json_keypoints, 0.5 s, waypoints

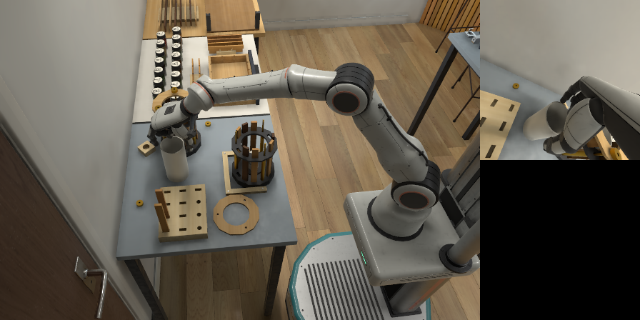R 751 -339 985, -2 -9 -100, 95 -31 1, 69, tips 21 5 177, 21 128 178, 9 62 105, -14 57 94, -31 55 84. Base. Camera 618 544 1950, -8 -63 -77, -99 12 0
{"arm": {"points": [752.5, -329.0, 1105.0, 708.3, -325.8, 984.9, 793.1, -353.0, 986.0], "thumb": [20.9, 4.8, 177.0], "index": [21.2, 128.1, 178.1], "middle": [9.0, 62.2, 105.0], "ring": [-13.9, 56.9, 93.7], "little": [-30.6, 55.4, 84.4]}, "base": [0.0, 0.0, 0.000]}

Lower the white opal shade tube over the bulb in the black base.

{"arm": {"points": [751.7, -329.6, 1104.1, 723.3, -330.8, 984.0, 778.0, -348.7, 985.0], "thumb": [21.6, 17.7, 177.0], "index": [21.2, 116.5, 177.7], "middle": [9.0, 62.1, 105.0], "ring": [-13.9, 56.4, 93.3], "little": [-30.2, 55.3, 83.6]}, "base": [0.1, 0.4, 0.000]}
